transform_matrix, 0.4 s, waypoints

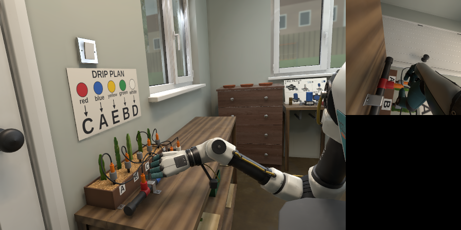R 584 -196 88, 91 4 -41, 7 97 25, 14, tips 17 27 106, 17 67 108, 6 43 74, -10 40 66, -22 39 58. Base. Camera 191 327 409, 48 -86 -18, -88 -47 -8
matrix: -0.400 0.073 0.913 0.584 0.257 0.966 0.035 -0.196 -0.880 0.249 -0.405 0.088; gripper: 0.014; thumb: 0.017 0.027 0.106; index: 0.017 0.067 0.108; middle: 0.006 0.043 0.074; ring: -0.010 0.040 0.066; little: -0.022 0.039 0.058
base: 0.000 0.000 0.000

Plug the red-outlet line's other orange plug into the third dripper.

matrix: -0.431 0.329 0.840 0.580 0.552 0.833 -0.043 -0.245 -0.714 0.445 -0.541 0.105; thumb: 0.016 0.027 0.106; index: 0.017 0.068 0.108; middle: 0.006 0.044 0.074; little: -0.022 0.039 0.059
